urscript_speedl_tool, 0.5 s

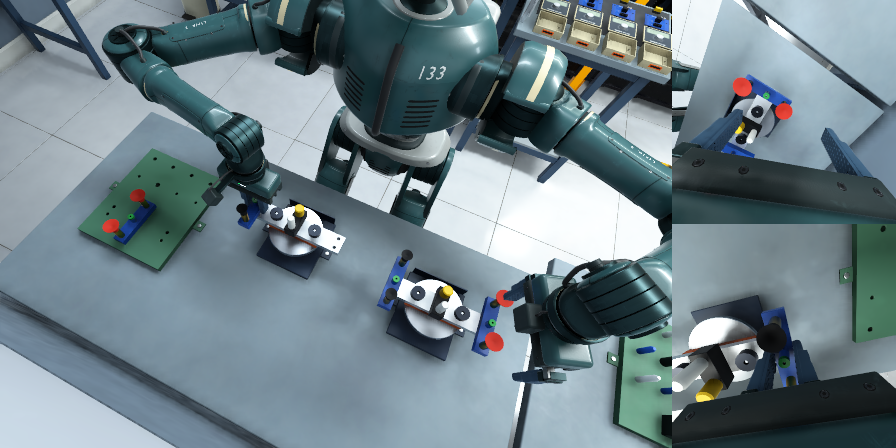R -133 659 384, -1 100 0, -90 -1 43, 25. L 310 541 97, 1 100 1, -11 1 -99, 110. Base. Camera 757, 5 89 46, 100 -6 0

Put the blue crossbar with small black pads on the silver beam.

speedl(in_tool([-0.001, 0.002, 0.004, 0.00, 0.00, 0.00]), a=5) # right
rq_move(162) # right
speedl(in_tool([0.000, 0.000, 0.000, 0.00, 0.00, 0.00]), a=5) # left
rq_move(0) # left
set_base([0.000, 0.000, 0.000])
